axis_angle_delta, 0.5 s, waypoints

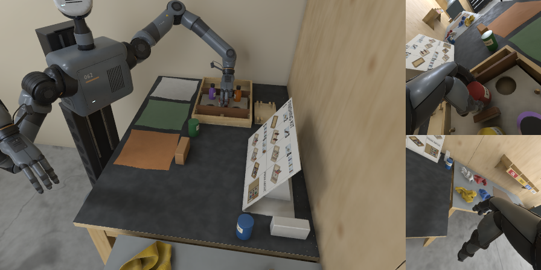R 337 -401 1067, 0 0 -100, 100 0 0, 96, tips 17 -13 122, 29 106 123, 6 107 125, -18 107 121. L 387 507 905, 0 0 -100, -57 82 0, 44, tips 17 -15 124, 26 -76 124, 6 -76 125, -14 -43 56. Base. Camera 1054 -528 1679, -47 61 -64, 78 62 1

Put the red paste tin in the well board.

right position: 0.0 0.0 0.0
left position: 0.0 0.0 0.0; gripper: 4.7; thumb: 0.0 0.2 0.0; index: 0.0 -0.2 0.0; middle: 0.0 -0.1 0.0; ring: 0.0 0.0 0.0
base: 0.0 0.0 0.0
